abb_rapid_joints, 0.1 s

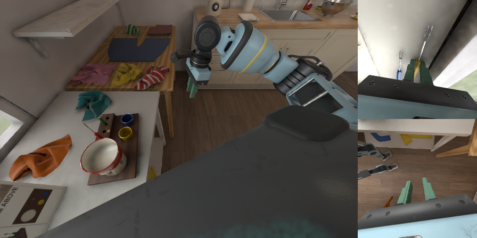R joints 96 50 -61 108 87 -100 -25, 487 -242 203, 2 14 -99, 98 -18 0, 28. L joints -17 106 -41 60 14 49 -113, 253 762 15, 28 -16 -95, 43 90 -3, 14. Torso joints 431. Base. Head -26 54. Camera 166 -32 540, 52 -25 -81, -43 -90 0
T_ROB_R: MoveAbsJ [96.3,50.0,-60.8,107.6,87.4,-100.4,-25.2], vmax, fine, tool0;
T_ROB_R: g_MoveTo 27.7;
T_ROB_L: MoveAbsJ [-16.5,106.3,-41.1,60.0,14.5,49.0,-112.8], vmax, fine, tool0;
T_ROB_L: g_MoveTo 13.7;
Set_torso [430.7];
Set_base [0.0,0.0,0.0];
Set_head [-25.7,54.4];

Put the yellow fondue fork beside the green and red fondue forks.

T_ROB_L: MoveAbsJ [-15.2,107.1,-43.0,60.7,15.2,49.2,-113.1], vmax, fine, tool0;
T_ROB_L: g_MoveTo 8.7;
Set_head [-25.6,54.3];
